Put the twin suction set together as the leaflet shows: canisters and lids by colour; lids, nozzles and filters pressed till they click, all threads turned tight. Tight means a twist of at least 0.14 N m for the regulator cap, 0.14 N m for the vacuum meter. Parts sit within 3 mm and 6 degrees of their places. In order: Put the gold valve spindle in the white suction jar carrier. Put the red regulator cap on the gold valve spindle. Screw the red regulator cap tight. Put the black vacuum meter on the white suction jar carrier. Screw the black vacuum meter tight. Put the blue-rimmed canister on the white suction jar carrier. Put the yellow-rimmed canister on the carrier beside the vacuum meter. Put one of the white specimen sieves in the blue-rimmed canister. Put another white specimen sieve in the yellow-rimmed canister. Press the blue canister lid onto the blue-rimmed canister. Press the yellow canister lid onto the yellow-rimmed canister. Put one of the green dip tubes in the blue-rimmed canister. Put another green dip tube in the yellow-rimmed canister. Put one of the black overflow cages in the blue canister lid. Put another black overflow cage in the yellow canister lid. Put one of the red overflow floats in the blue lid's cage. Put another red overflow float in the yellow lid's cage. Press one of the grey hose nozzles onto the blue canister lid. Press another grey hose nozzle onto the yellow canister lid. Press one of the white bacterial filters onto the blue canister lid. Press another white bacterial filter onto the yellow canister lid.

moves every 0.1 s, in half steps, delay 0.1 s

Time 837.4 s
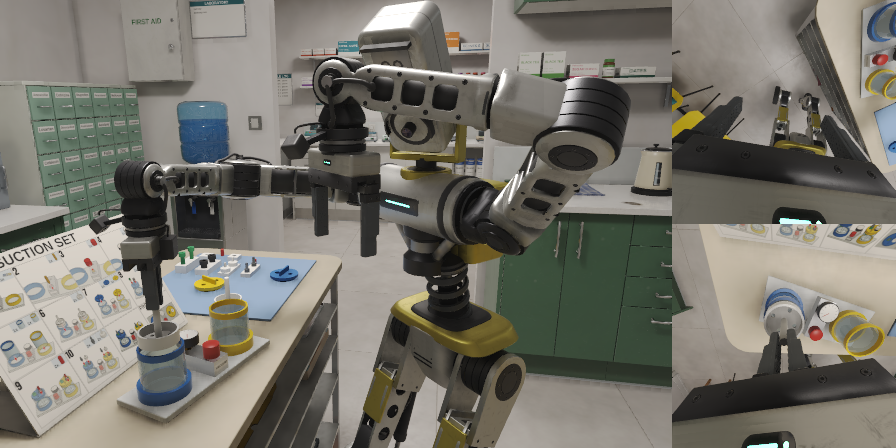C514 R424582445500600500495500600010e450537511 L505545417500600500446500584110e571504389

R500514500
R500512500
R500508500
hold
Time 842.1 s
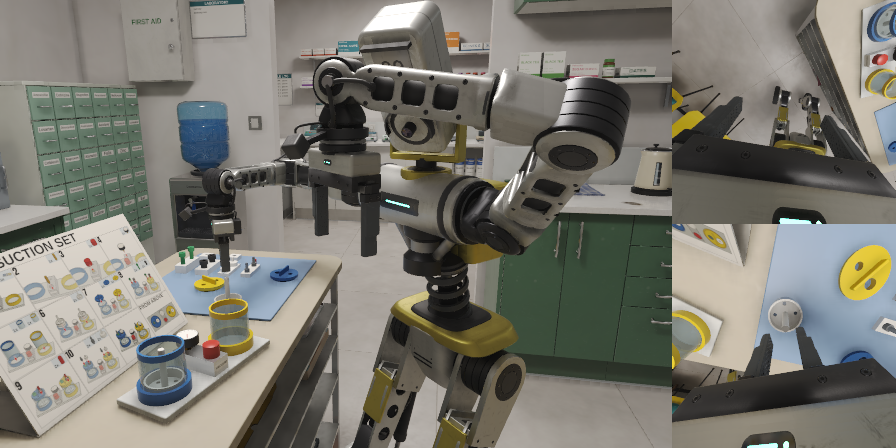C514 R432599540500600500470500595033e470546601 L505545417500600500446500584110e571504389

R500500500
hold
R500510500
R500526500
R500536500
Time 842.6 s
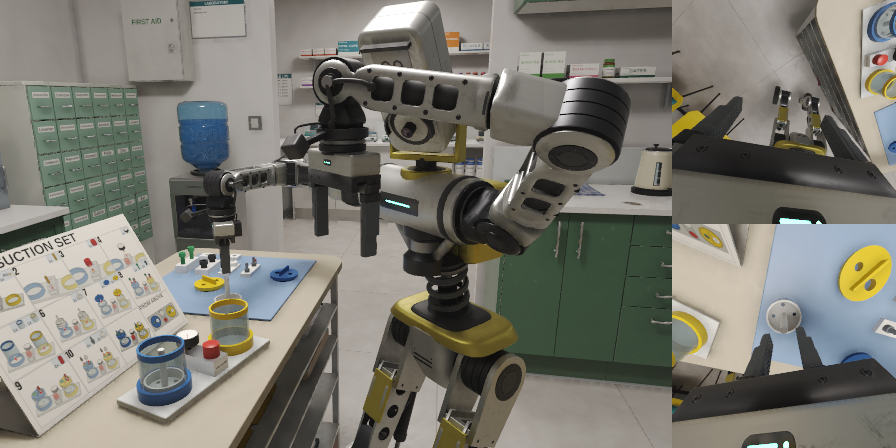C514 R432601540500600500470500595033e469547601 L505545417500600500446500584110e571504389

R500538500
R500528500
R500514500
hold
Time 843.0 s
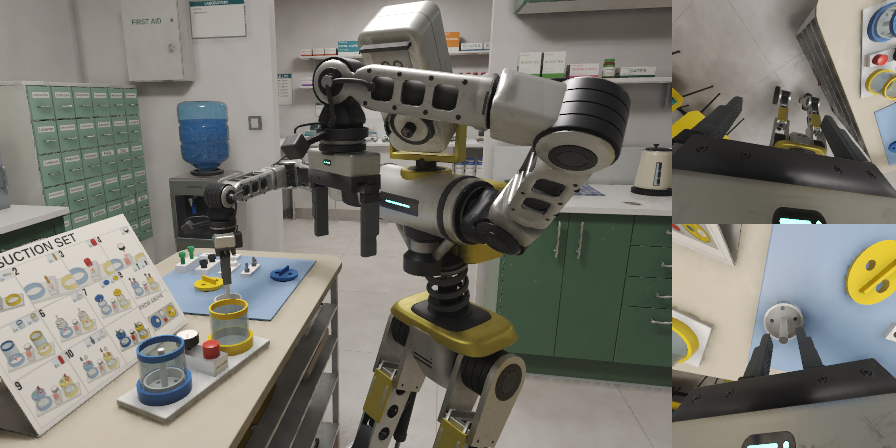C514 R432607540500600500470500595033e469547601 L505545417500600500446500584110e571504389

hold
R500500500500500500466
hold
hold
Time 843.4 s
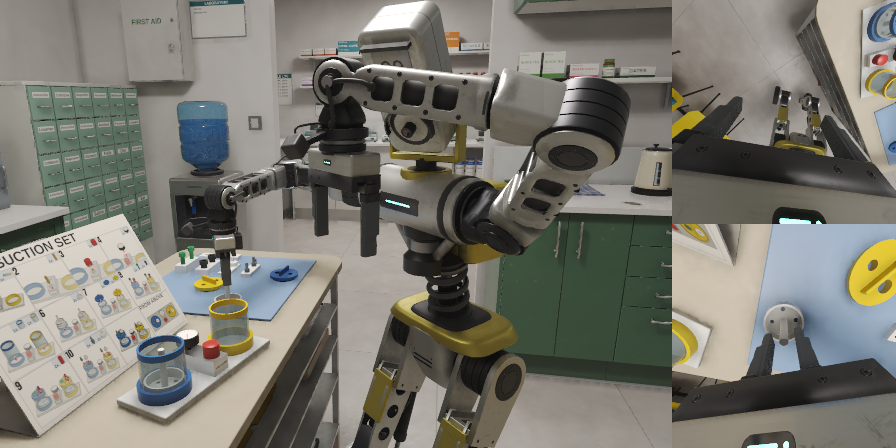C514 R432607540500600500470500595010e469547601 L505545417500600500446500584110e571504389

hold
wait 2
R500488500
R501472498
R503442488
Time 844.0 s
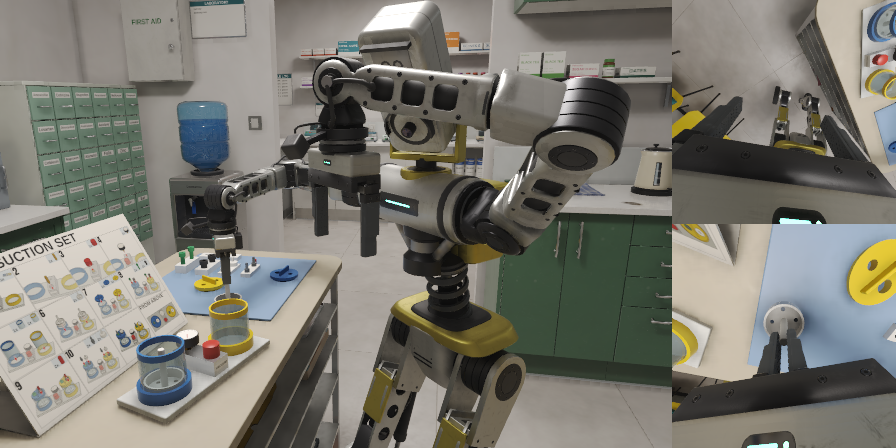C514 R432605540500600500470500595010e469547601 L505545417500600500446500584110e571504389

R507420475
R510416454
R515426434e452484456 Le500500500
R520438419e446480441
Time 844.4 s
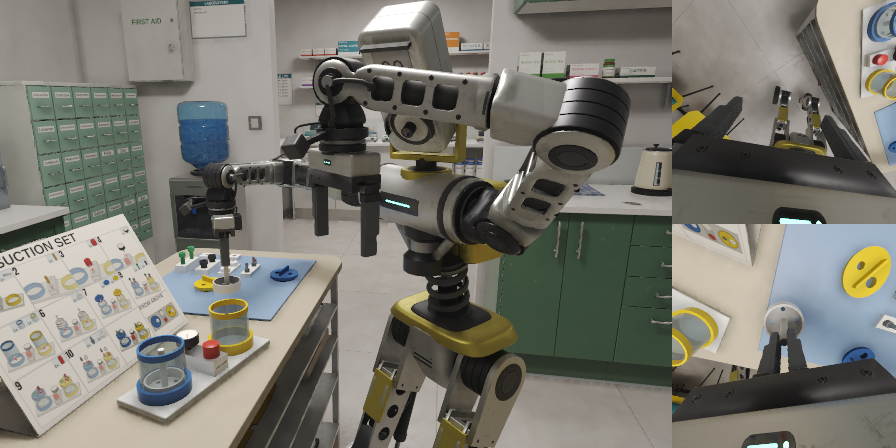C514 R434590532500600500470500595010e463545596 L505545417500600500446500584110e571504389

R522448411e444480432
R523460405e445478424
R524468401e449480416
R525474399e454482410
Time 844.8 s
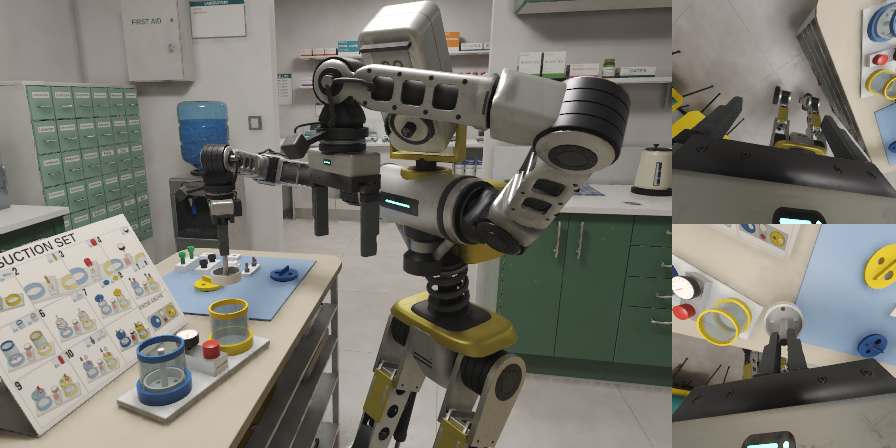C514 R439580513500600501470499595010e451540579 L505545417500600500446500584110e571504389

R525478399e461482409
R526488402
R525500410
R515518439
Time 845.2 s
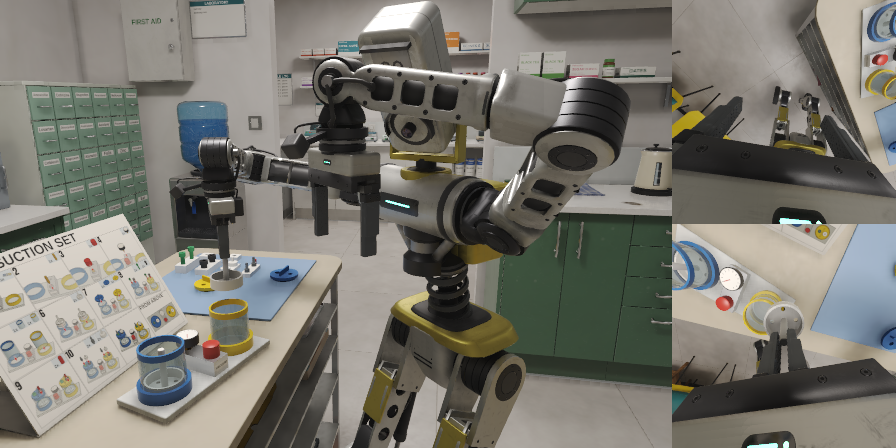C514 R445576490500600501470499595010e444537560 L505545417500600500446500584110e571504389

R507532470
R502524490
hold
R500500500
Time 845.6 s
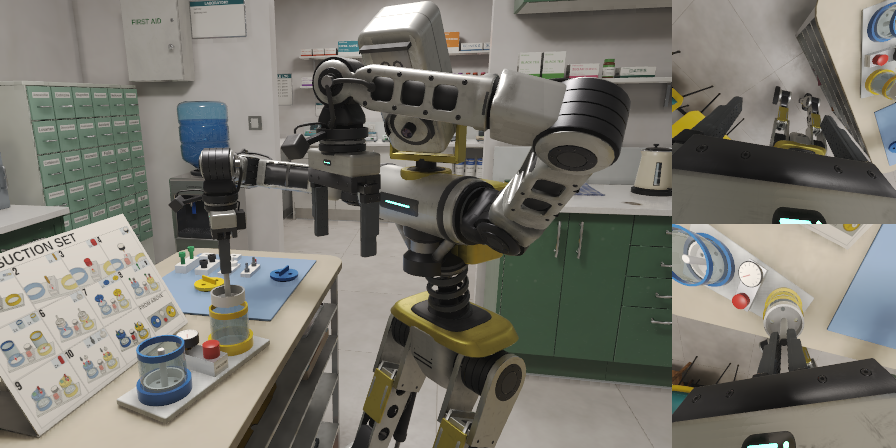C514 R446580486500600500470500595010e443539556 L505545417500600500446500584110e571504389

hold
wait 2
R500504500
R497508501
R497512501
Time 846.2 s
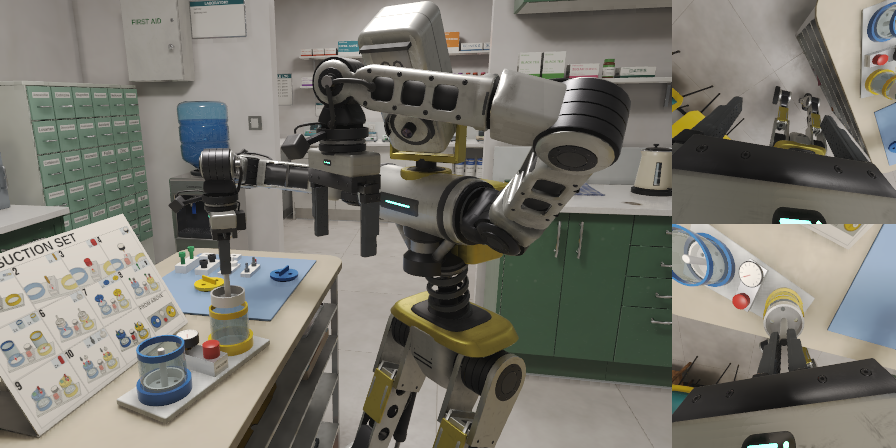C514 R446581486500600500470500595010e443539557 L505545417500600500446500584110e571504389

R500514500
R500514500
R500512500
R500508500
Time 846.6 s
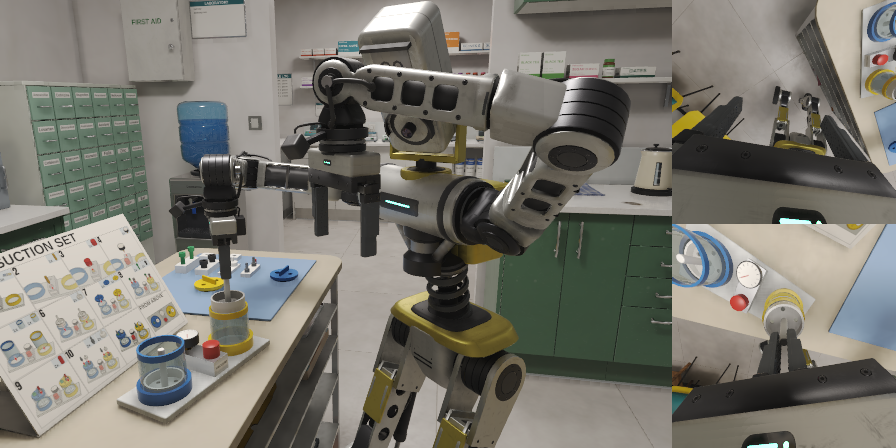C514 R445584486500600500470500595010e443540557 L505545417500600500446500584110e571504389

hold
hold
hold
R500518500
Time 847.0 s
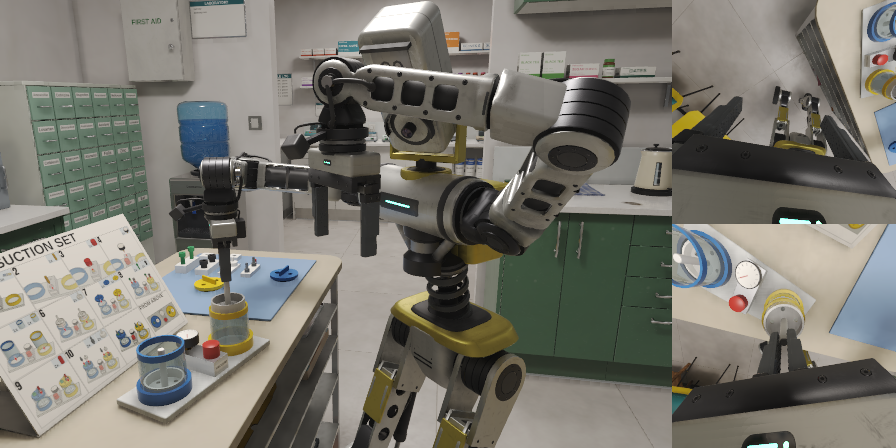C514 R445585486500600500470500595010e443541557 L505545417500600500446500584110e571504389

R500536500
R500546500
R500546500
R500546500
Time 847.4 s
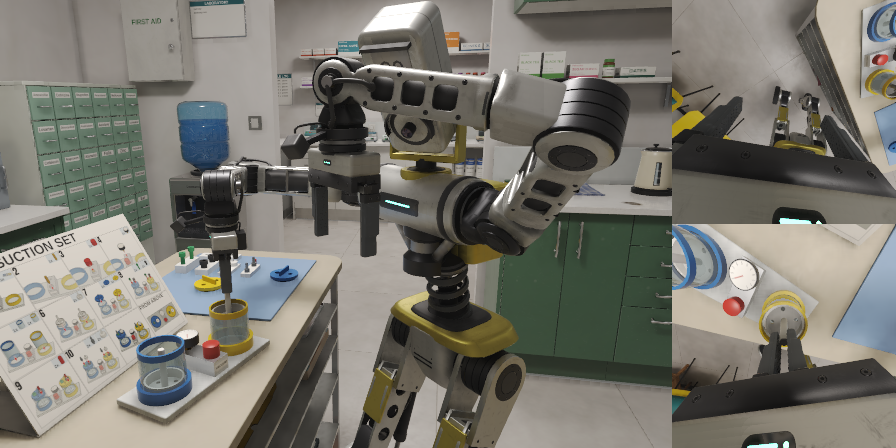C514 R445593486500600500470500595010e443544557 L505545417500600500446500584110e571504389

R500544500
R500544500
R500542500
R502530501
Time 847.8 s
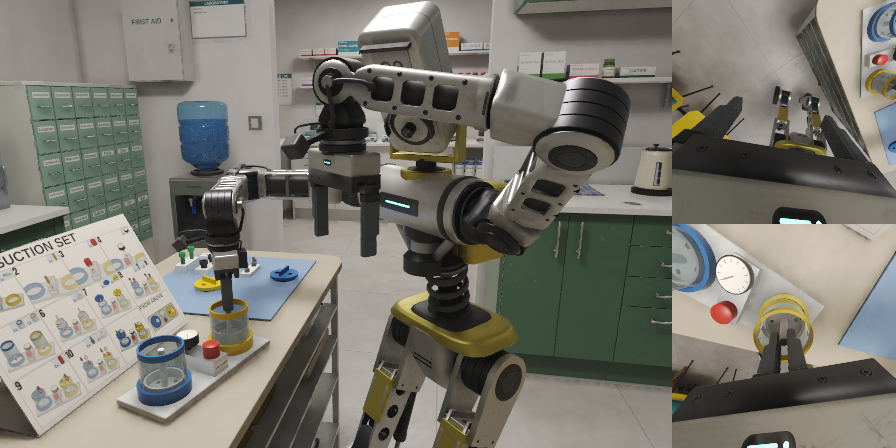C514 R445603486500600500470500595010e443549558 L505545417500600500446500584110e571504389

R500514500
R500506500
hold
hold
R500502500500500500516
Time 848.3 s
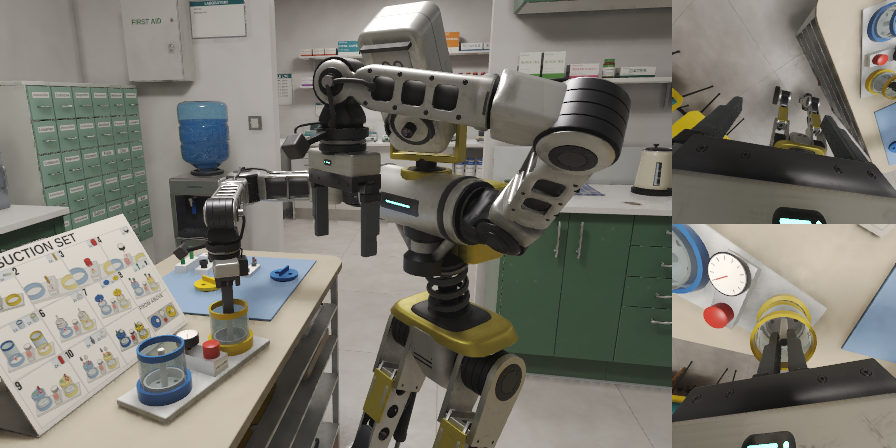C514 R446605486500600500470500595010e443549558 L505545417500600500446500584110e571504389

hold
hold
hold
R500488500
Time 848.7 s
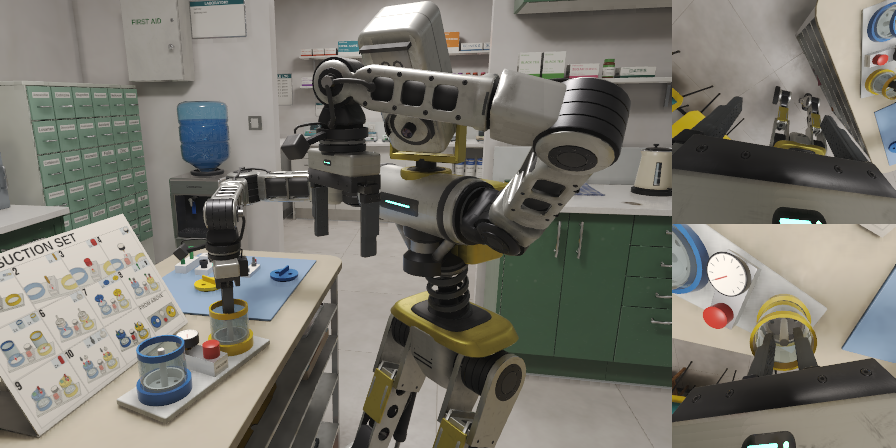C514 R446605486500600500470500595026e443550558 L505545417500600500446500584110e571504389

R500468500e499480502
R499446506500498500500
R500428520500494500500
R498436546500488500500
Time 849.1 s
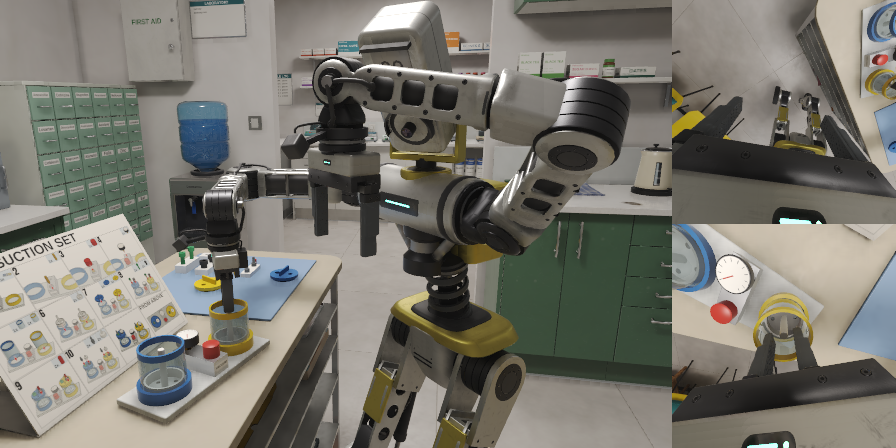C514 R445595487500600500468500595026e444545559 L505545417500600500446500584110e571504389

R496462575500482500500
R496490598501476498500
R497506605501474498500
R501516606500474500500
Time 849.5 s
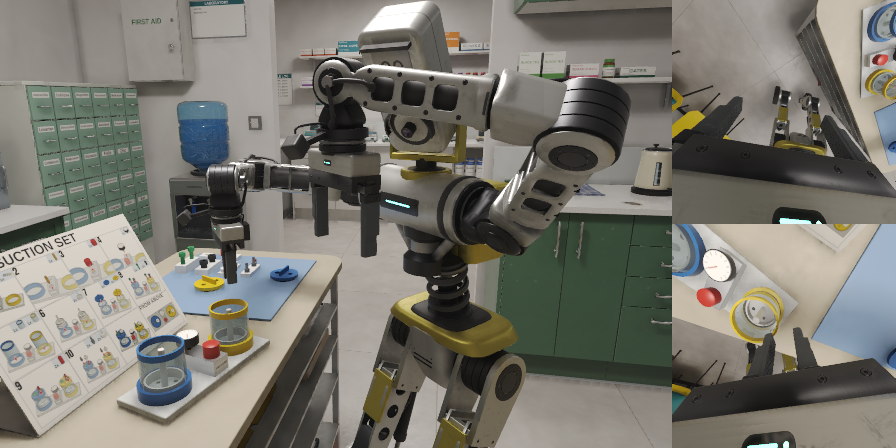C514 R445590506500600500453500588026e450544578 L505545417500600500446500584110e571504389

R504518605500474500500
R506518605500474500500
R508518605502474501500
R512518605503474499500
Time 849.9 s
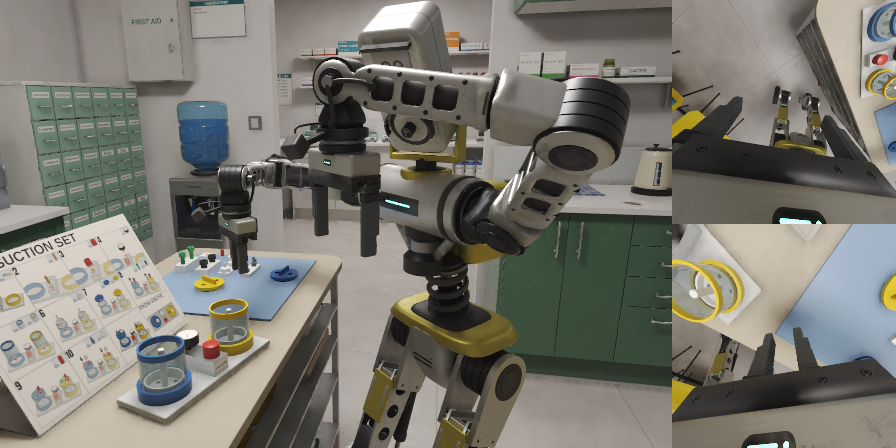C514 R446594529499600499437500578026e466546598 L505545417500600500446500584110e571504389

R517516605501472498500
R520518604501472498500
R522518603500474500500e609502555
R525518602500474500500e613504546
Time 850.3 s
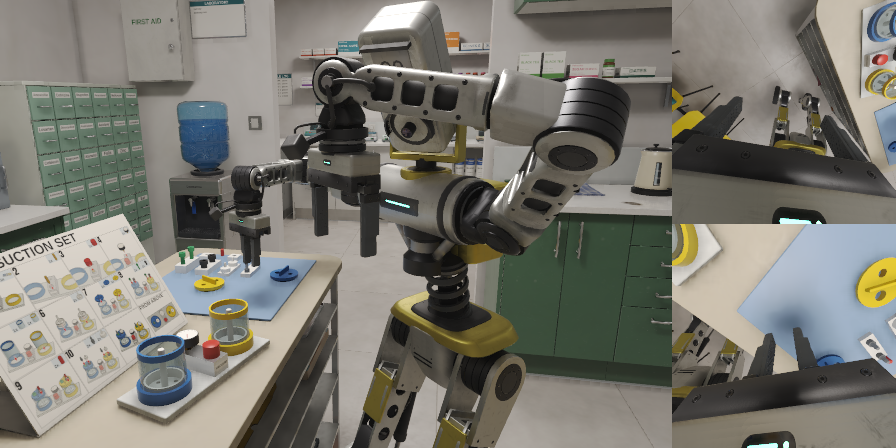C514 R450598551500600500423500564026e488545612 L505546417500600500446500584110e571504389

R528516601500472500500e615504537
R529516602502472501500e614500525
R532518601502474501500
R533520599501474498500
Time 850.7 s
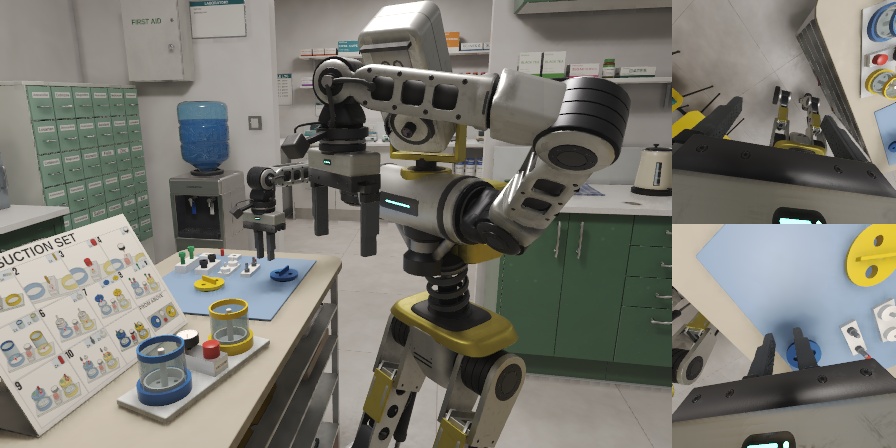C514 R456602573500600500412500548026e513546618 L505545417500600500446500584110e571504389

R535524596501474498500
R530532578500478500500e571502494
R519542549502486501500e544506496
R508538521e513508500
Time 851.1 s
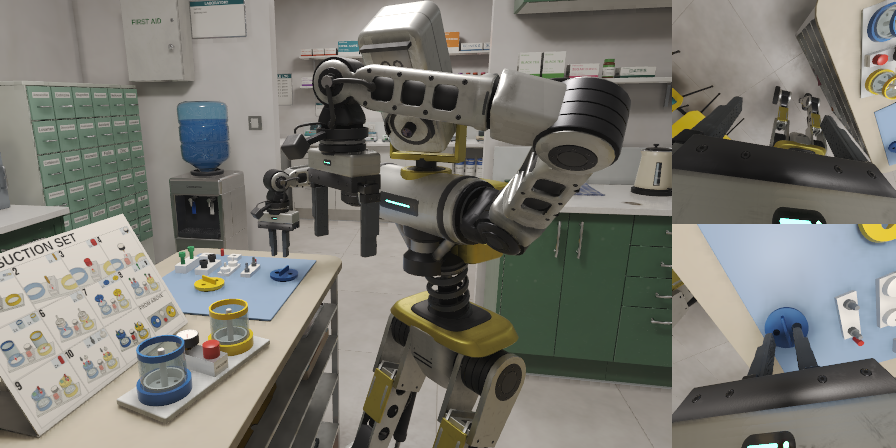C514 R462607588500600499406500535026e528546617 L506545417500600500446500584110e571504389

R504520506e503500499
R502504501500500500500
hold
hold
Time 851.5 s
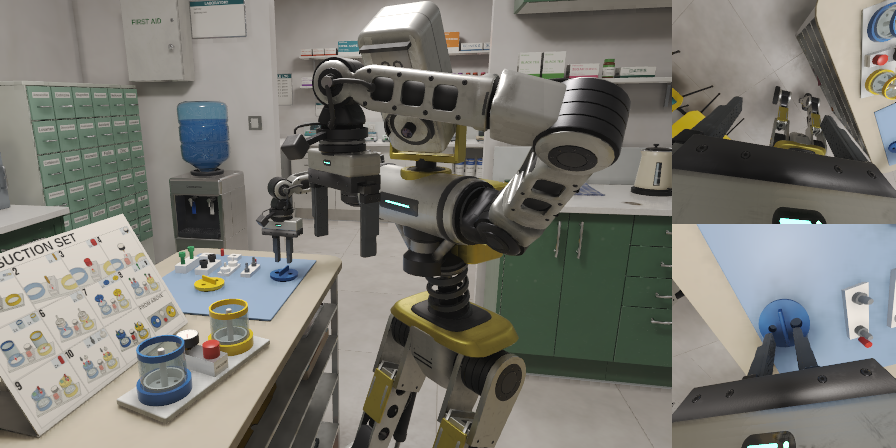C514 R463611590500600500406500533026e529546617 L505545417500600500446500584110e571504389

R499516502
R499534502
R500540500
R500534500
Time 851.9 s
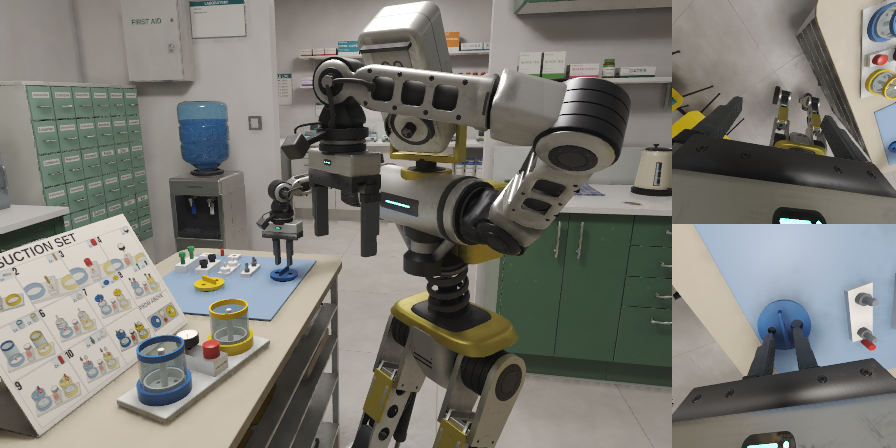C514 R463616590500600500406500533026e528546617 L505545417500600500446500584110e571504389

R500520500
hold
hold
R500498500500500500474
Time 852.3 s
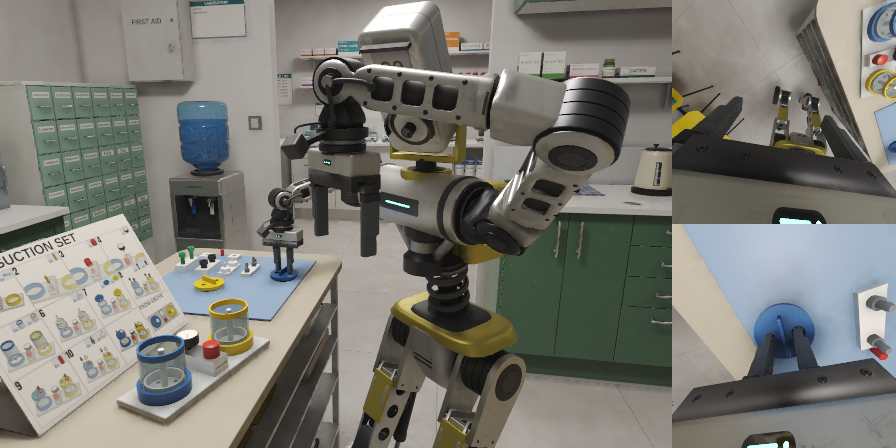C514 R463619590500600500406500533026e527546617 L505545417500600500446500584110e571504389

hold
hold
hold
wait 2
R500488500e504506500
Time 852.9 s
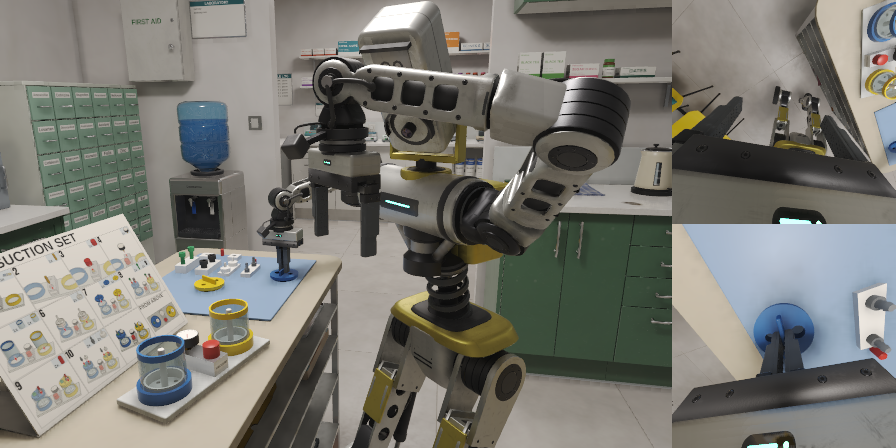C514 R463619590500600500406500533005e527546617 L505545417500600500446500584110e571504389

R500474496500502500500
R495448478500508500500
R487428456500514500500
R480430429500524500500e446502506
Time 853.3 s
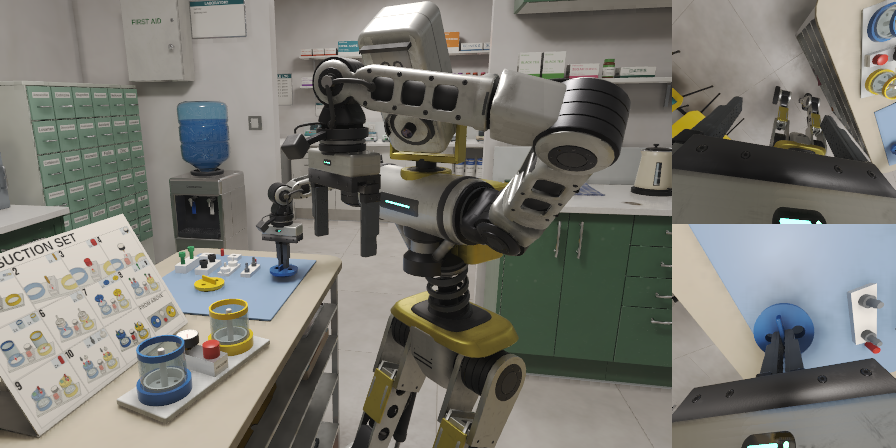C514 R462609586500600500408500538005e526545618 L505545417500600500446500584110e571504389

R476446409500530500500e420508506
R473462397500534500500e396504500
R473472392500536500500e383502491
R471476392500536500500
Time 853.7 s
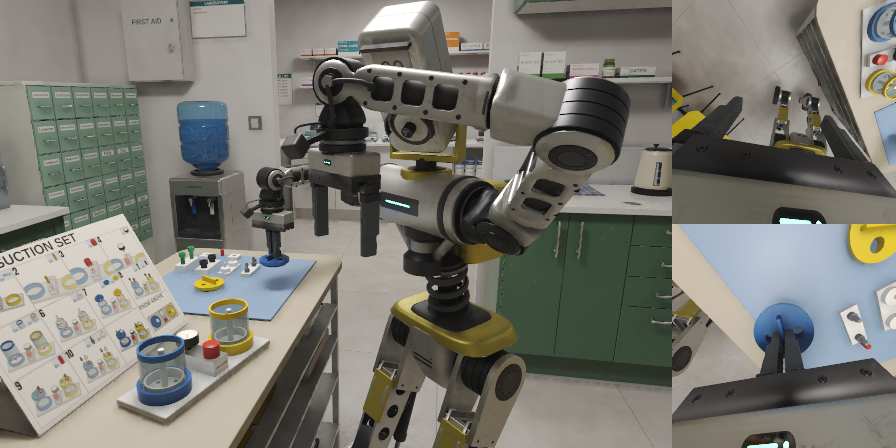C514 R457600568500600501417500557005e505546617 L505545417500600500446500584110e571504389

R471480392498538499500
R471482392498538499500
R471482392500538500500
R472480390500538500500
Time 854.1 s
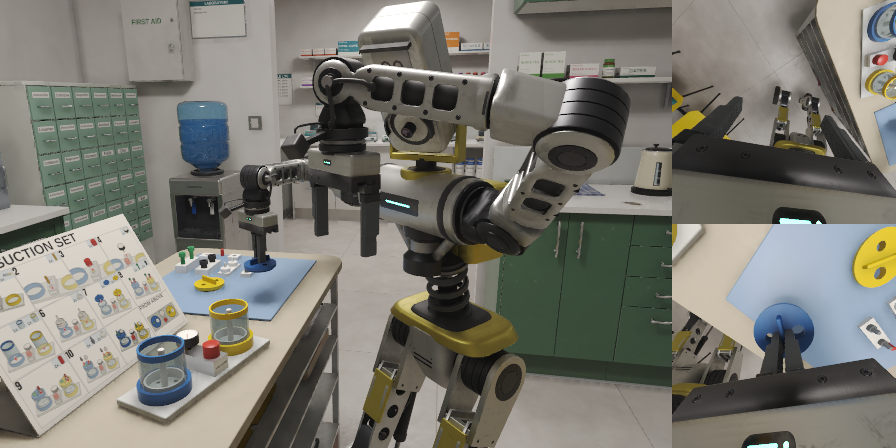C514 R450596542501600501438500579005e478546607 L505545417500600500446500584110e571504389

R472480390500538500500
R471482392499536502500
R471482392499536502500e418490406
R471480392499538502500e430484401
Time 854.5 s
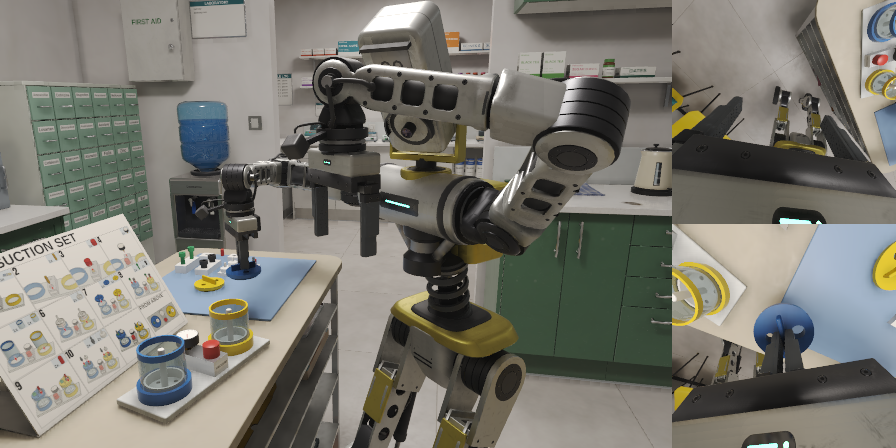C514 R444592518501600501462500592005e457545588 L505545417500600500446500584110e571503389

R471480392499538502500
R471482392500536500500
R472480390498536499500
R472482390497536501500
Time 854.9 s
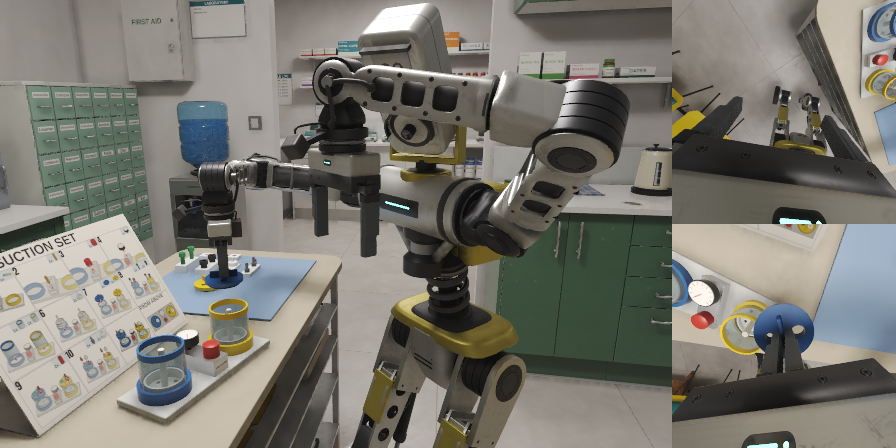C514 R439588498501600501485499599005e445542565 L505545417500600500446500584110e571504389

R471482392499536502500
R471482392499538502500
R471484392499538502500
R471488392499536502500
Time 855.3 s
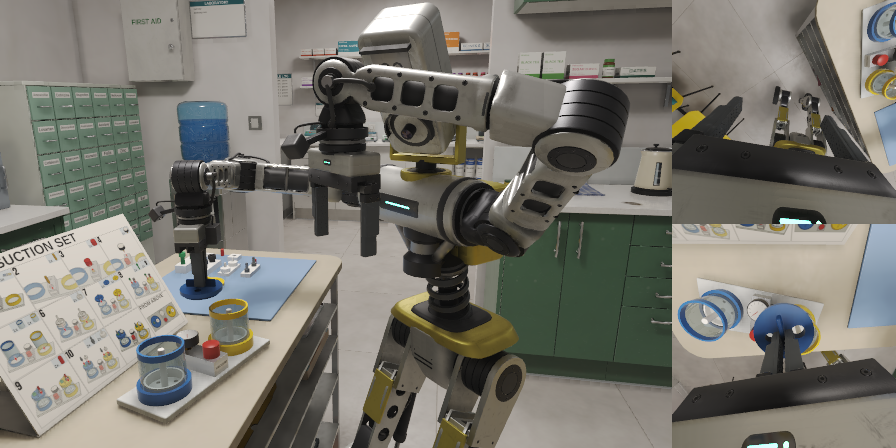C514 R432584471501600501516499599005e442539542 L505545417500600500446500584110e571504389

R470494391499536502500
R471508393499536502500
R473524403499534502500
R480542433499522502500
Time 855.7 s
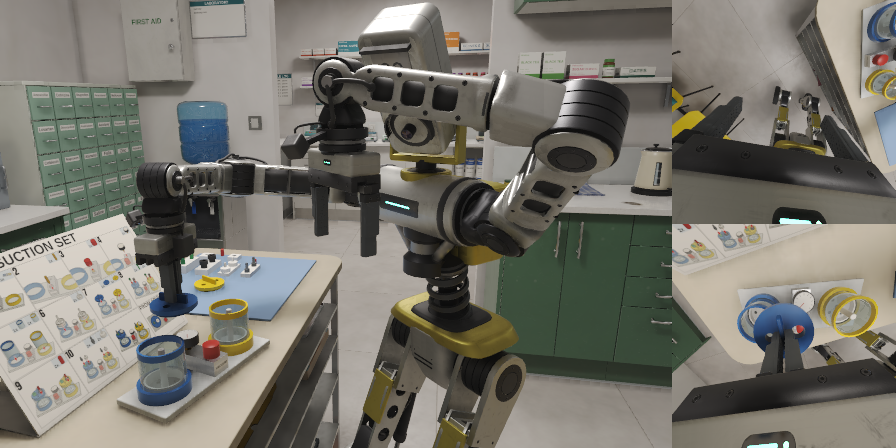C514 R427584451501600501538499593005e447539517 L505545417500600500446500584110e571504389

R489550466497512501500
R493538490
hold
hold
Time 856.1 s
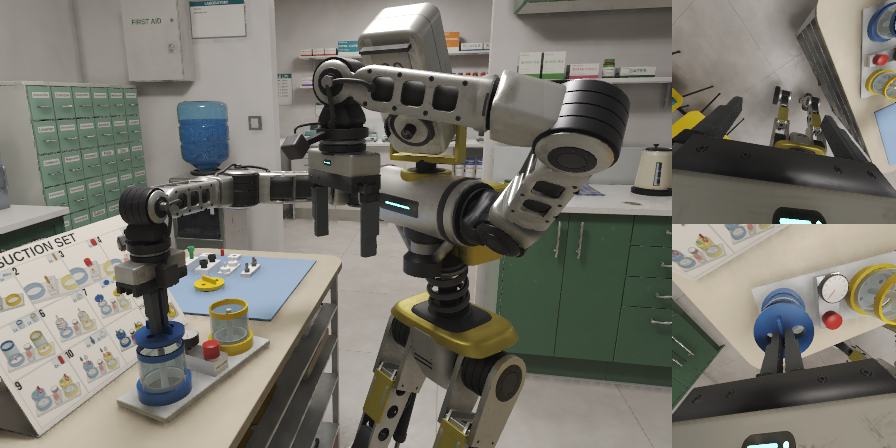C514 R425592444501600500546500589005e449542512 L505545417500600500446500584110e571504389

hold
R499502502
R499506502
R499510502
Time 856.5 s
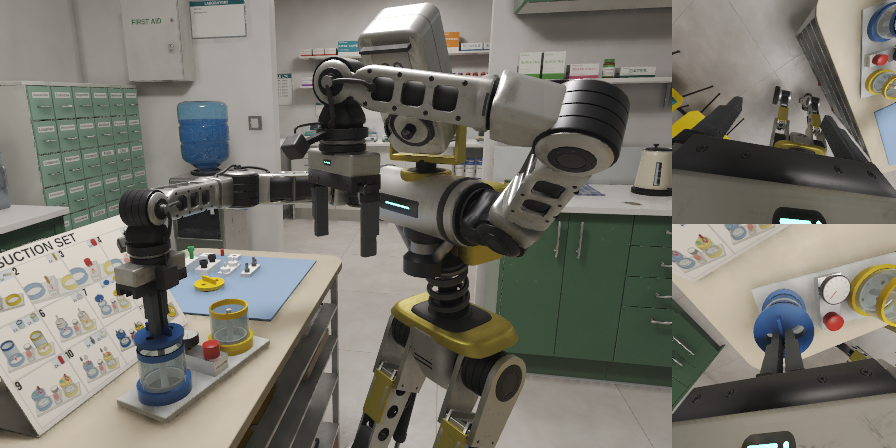C514 R425593445501600500546500589005e449543513 L505545417500600500446500584110e571504389

R500514500
R500516500
R500518500
R500518500
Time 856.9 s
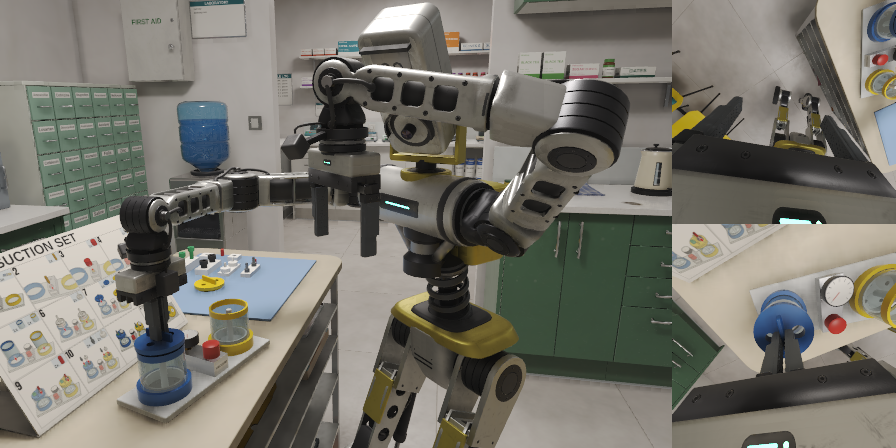C514 R425596445501600500545500589005e449544513 L505545417500600500446500584110e571504389

R500520500
R500528500
R500536500
R500536500
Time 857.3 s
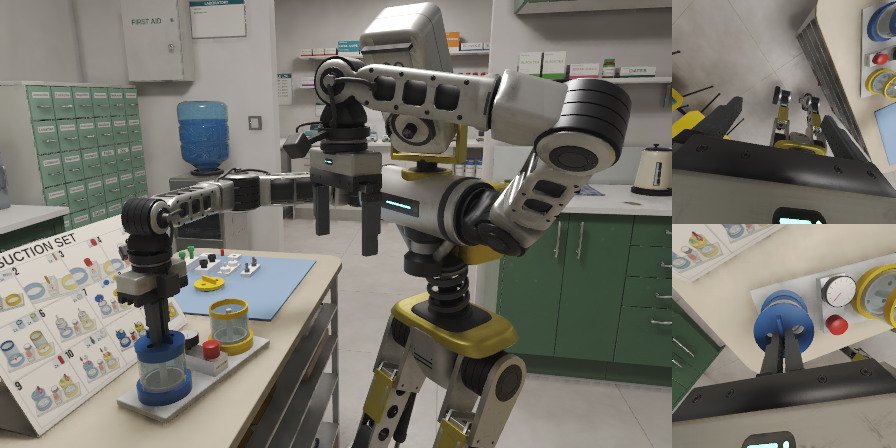C514 R425596445500600499546501589005e449544513 L506545417500600500446500584110e571504389

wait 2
R499518502
R499504502
R499500502
R500500500500500500515
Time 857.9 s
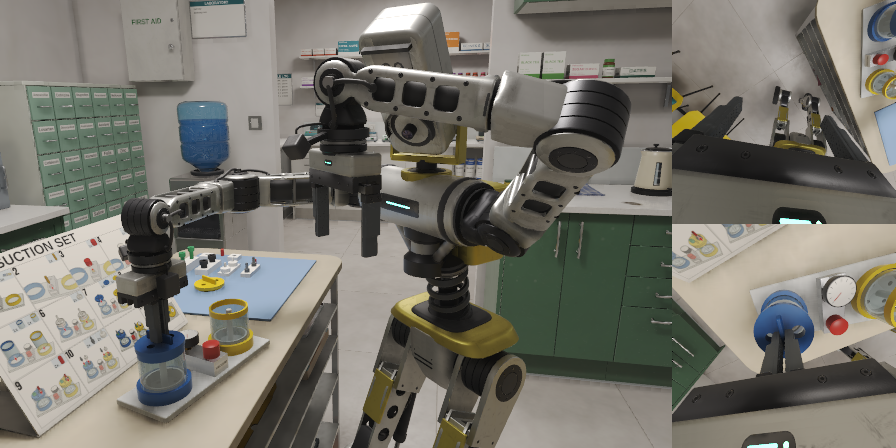C514 R425596445500600500545500589005e449544513 L505546417500600500446500584110e571504389

hold
hold
hold
R500498500
R500480500
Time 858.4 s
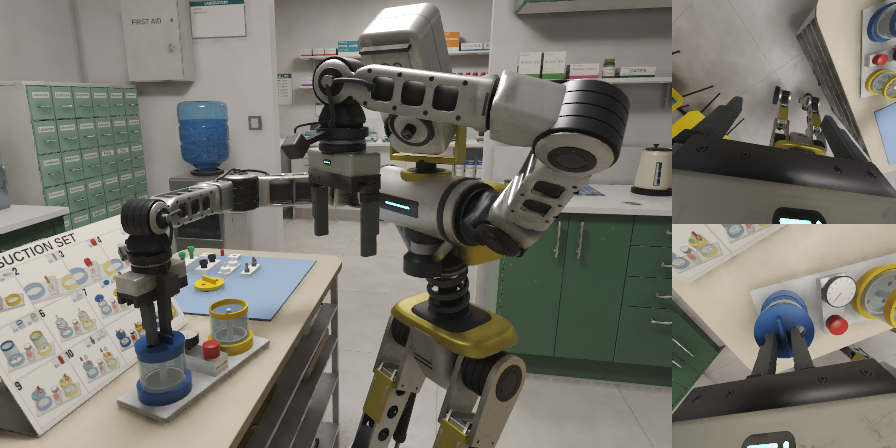C514 R425596445500600500545500589020e449544513 L505545417500600500446500584110e571504389

R500462504
R499456526500502500500
R495462553500502500506
R490480583500504500500
